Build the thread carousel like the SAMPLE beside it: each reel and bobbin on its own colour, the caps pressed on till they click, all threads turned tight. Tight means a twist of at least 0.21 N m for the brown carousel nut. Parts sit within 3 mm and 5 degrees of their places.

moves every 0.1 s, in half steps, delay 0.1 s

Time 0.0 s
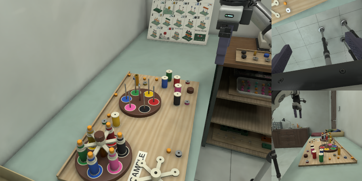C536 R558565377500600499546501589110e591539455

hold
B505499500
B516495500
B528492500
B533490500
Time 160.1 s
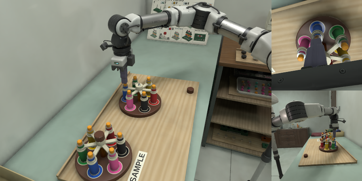C536 R486617424500600499533501594000e567565464

hold
hold
R502518502
R502506502
R505494503
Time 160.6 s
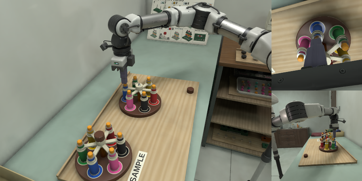C536 R486618424500600499533501594000e567565464

R510484508
R527482525
R543492545
R546502550
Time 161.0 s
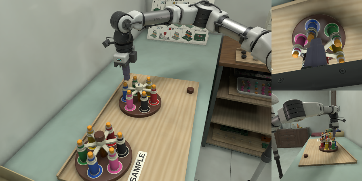C536 R490615428501600499533501594000e570564466

R540508541
R523520522
R508530509
R500530502
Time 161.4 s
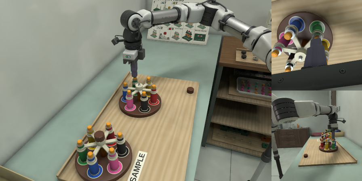C536 R496617435500600499533501594000e579564472

R500530502
R500532500
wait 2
R500520502
R502508502
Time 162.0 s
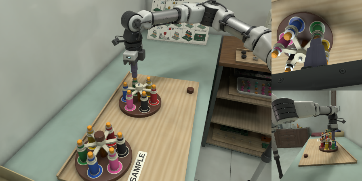C536 R496617435499600499533501594000e579565472

R504494499
R512484498
R537484491
R560494485
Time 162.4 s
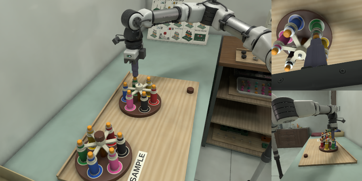C536 R498615435500600499533501594000e579564472

R566502483
R556508485
R533520492
R512530498
